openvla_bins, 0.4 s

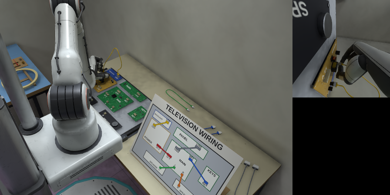R -238 -154 1522, 60 -4 80, -65 -60 46, 1, tips 25 50 154, 26 82 156, 9 64 89, -14 61 80, -31 59 72. Base. Camera 967, 0 -74 -67

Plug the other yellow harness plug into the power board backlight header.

128 129 128 128 128 128 0 128 129 128 128 126 127 128 128 128 128 129 127 128 128 128 128 128 128
